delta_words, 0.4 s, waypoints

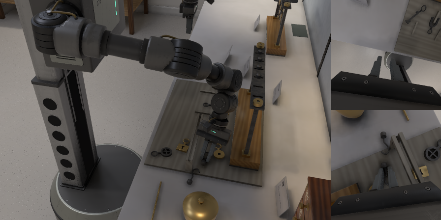R 147 878 804, -27 89 -36, -90 -10 42, 12. L 110 666 1378, 0 100 0, -23 0 -97, 24. Base. Camera 1647, 0 64 77, 100 -1 0

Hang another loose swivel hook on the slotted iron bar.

R right 2 up 6 away 2 tipaway 0 L near 1 tipaway 0 B500500500
